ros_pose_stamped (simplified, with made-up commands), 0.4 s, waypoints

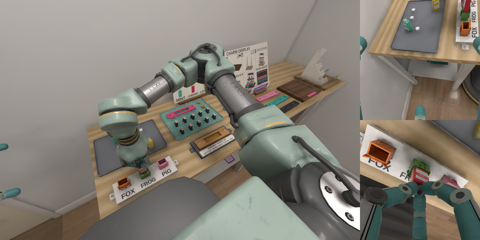R 364 -36 123, 1 -1 -100, -2 -100 1, 7, tips 0 -12 146, 10 5 146, -10 5 146. L 450 284 213, 28 -77 -57, -86 -47 21, 142, tips 0 82 147, 71 -41 147, -71 -41 147. Base. Camera 95 -39 577, 60 -36 -72, -51 -86 0
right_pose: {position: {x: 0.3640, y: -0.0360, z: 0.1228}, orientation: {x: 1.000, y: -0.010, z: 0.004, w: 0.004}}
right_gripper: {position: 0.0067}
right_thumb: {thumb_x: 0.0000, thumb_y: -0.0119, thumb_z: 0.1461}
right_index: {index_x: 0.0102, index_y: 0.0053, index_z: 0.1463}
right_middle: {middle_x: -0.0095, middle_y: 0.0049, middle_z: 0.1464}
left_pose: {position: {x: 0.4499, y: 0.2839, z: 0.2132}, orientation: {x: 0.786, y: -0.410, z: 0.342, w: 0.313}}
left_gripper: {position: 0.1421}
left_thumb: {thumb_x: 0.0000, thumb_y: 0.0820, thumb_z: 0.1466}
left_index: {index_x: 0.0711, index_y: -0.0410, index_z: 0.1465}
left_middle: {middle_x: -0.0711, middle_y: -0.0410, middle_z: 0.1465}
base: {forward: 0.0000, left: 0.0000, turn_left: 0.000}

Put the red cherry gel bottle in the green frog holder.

right_pose: {position: {x: 0.3637, y: -0.0360, z: 0.1115}, orientation: {x: 1.000, y: -0.010, z: 0.004, w: 0.004}}
right_gripper: {position: 0.0000}
right_thumb: {thumb_x: 0.0000, thumb_y: -0.0024, thumb_z: 0.1413}
right_index: {index_x: -0.0030, index_y: -0.0026, index_z: 0.1383}
right_middle: {middle_x: 0.0034, middle_y: -0.0020, middle_z: 0.1391}
left_pose: {position: {x: 0.4500, y: 0.2838, z: 0.2132}, orientation: {x: 0.786, y: -0.410, z: 0.341, w: 0.313}}
